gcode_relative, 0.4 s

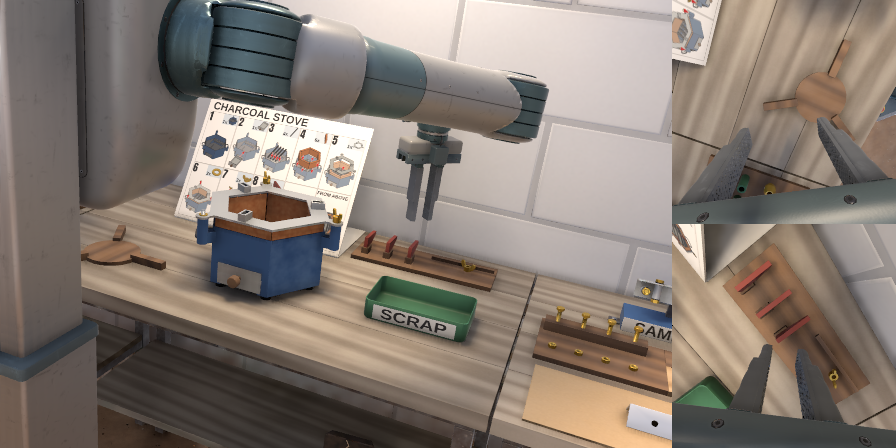R 698 -327 124, 0 0 -100, 72 -69 0, 30. L 454 260 187, 0 0 -100, -87 -50 0, 82. Base. Camera -647 -620 589, 88 31 -35, 37 -92 11

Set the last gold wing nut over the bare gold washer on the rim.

T1 G91 G1 X25.0 Y-76.9 Z-24.9 A-0.1 B0.1 C9.3 S29.6
T2 G91 G1 X0.0 Y-0.3 Z0.1
